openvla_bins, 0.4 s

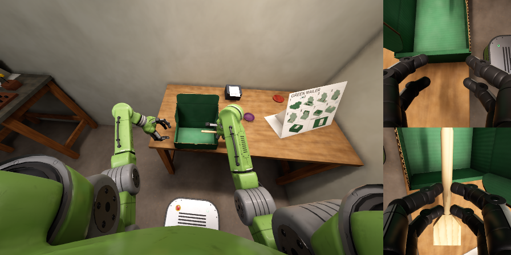R 162 27 744, 3 29 96, 5 -96 29, 7, tips 18 -11 146, 18 12 146, -18 11 146, -18 -12 146. L -149 29 750, 62 38 69, -8 90 -42, 50, tips 18 33 147, 18 -33 147, -18 -33 147, -18 33 147. Base. Camera 761, 0 -56 -83

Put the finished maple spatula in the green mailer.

56 122 131 143 128 128 0 128 128 128 128 128 128 128 128 128 128 128 128 128 128 128 128 128 128 101 128 128 128 128 128 128 128 128 128 128 128 128 128 128 128
